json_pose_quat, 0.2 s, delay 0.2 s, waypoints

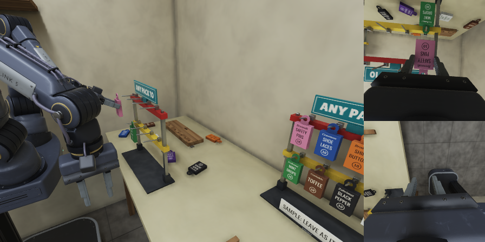R 292 -510 224, 0 0 -100, -100 -5 0, 40. L 437 -41 305, 86 5 -51, -5 100 0, 50. Base. Camera 300 -921 559, 45 81 -38, 87 -49 -2
{"right": {"position": [0.292, -0.510, 0.224], "rotation": [0.002, -0.726, 0.688, 0.000], "gripper": 0.040}, "left": {"position": [0.437, -0.041, 0.305], "rotation": [0.497, -0.023, 0.867, 0.014], "gripper": 0.050}, "base": [0.000, 0.000, 0.000]}

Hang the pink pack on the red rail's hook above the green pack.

{"right": {"position": [0.293, -0.509, 0.224]}, "left": {"position": [0.447, -0.041, 0.302], "rotation": [0.499, -0.027, 0.866, 0.015], "gripper": 0.046}}
